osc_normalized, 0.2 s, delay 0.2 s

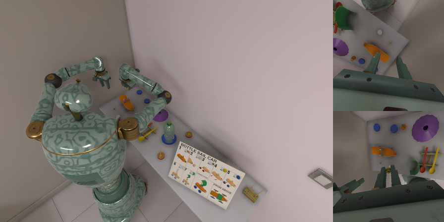R 469 -182 345, 33 11 -94, -56 -78 -28, 14. L 536 3 300, 0 0 -100, 50 87 0, 46. Base. Camera -510 -426 1230, 65 -2 -76, -3 -100 0

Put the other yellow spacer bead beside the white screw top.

[-0.046, 0.104, -0.211, -0.064, 0.055, -0.011, 0.80, 0.000, 0.000, 0.000, 0.000, 0.000, 0.000, 0.17, 0.000, 0.000, 0.000]
